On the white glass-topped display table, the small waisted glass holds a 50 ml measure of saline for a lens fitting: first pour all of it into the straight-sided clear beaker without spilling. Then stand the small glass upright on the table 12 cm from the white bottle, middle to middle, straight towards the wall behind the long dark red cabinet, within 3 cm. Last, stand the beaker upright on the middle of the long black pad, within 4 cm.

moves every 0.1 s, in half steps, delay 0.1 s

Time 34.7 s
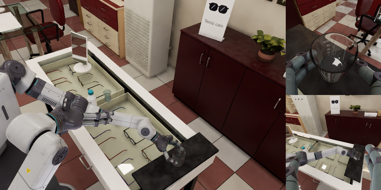C542 R459633379540545579588503453126t500425646i512574647m488574647e396669276 L552764421576558470464500407070t500544645i512457646m488457646e416714461

Lt500505500
Lt500503500
Li500499500
L496494502t500505500i500495500m500495500
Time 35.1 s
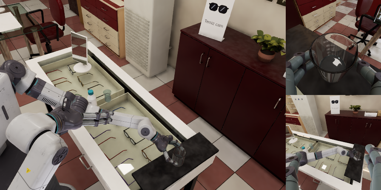C542 R459633379540545579588503453126t500425646i512574647m488574647e396669276 L552763421576558470464500407078t500548645i512453646m488453646e416714461

L493492503t500510500i500490500m500490500
L487488505
L477482508m500494500
L464468514
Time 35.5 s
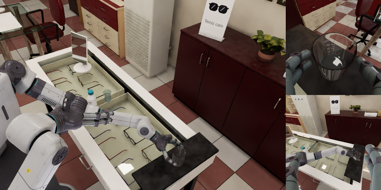C542 R459633379540545579588503453126t500425646i512574647m488574647e396669276 L550762422576558471464500407096t500557646i512444647m488444647e413717463

L447452519
L436434526
L430424527e451536539
L436424526e460528533
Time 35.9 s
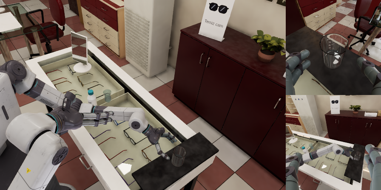C542 R459633379540545579588503453126t500425646i512574647m488574647e396669276 L539752426576557471464500407098t500558645i512443647m488444647e405725469

L443428522e471516528
L457440516e484508523
L473456511e494502513
L485476507
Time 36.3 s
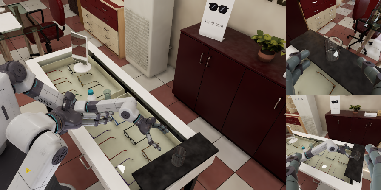C542 R459633379540545579588503453126t500425646i512574647m488574647e396669276 L528738430576558471464500407098t500558645i512443647m488444647e397730477

hold
hold
hold
hold
